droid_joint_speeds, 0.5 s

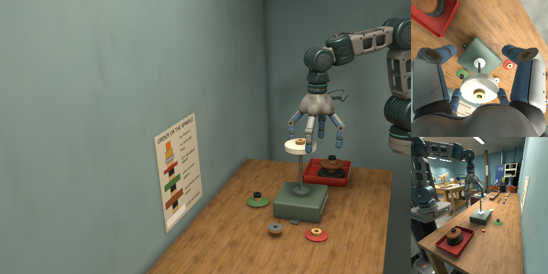R joints 28 -67 2 105 1 71 -48, 473 135 235, 4 2 -100, 7 100 3, 133, tips 0 -74 158, 73 0 158, 0 78 157, -79 0 157. Torso joints 591. Base. Camera 217 1485 724, 41 -86 -32, -91 -41 -8

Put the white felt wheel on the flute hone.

[0.01, -0.01, 0.03, 0.07, 0.00, -0.11, 0.01, 0.27, 0.000, 0.000, 0.000, 0.000, 0.000, 0.000, 0.000, 0.000, 0.000, 0.000, 0.000, 0.000, 0.000, 0.000, 0.000, 0.000]
